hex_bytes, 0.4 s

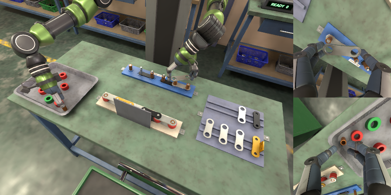R -349 530 396, 0 100 0, -58 0 81, 24, tips 0 -21 145, 12 20 147, -12 20 147. L 166 506 524, 2 100 0, -99 2 -15, 87, tips 0 53 145, 12 -52 147, -12 -51 146. Base. Camera 1439, 2 78 62, 100 -2 0

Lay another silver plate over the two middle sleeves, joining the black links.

8097FE80A800800800CCF800800800800800800800800800659A137907F181DB63734800800800800800800800800800800800800
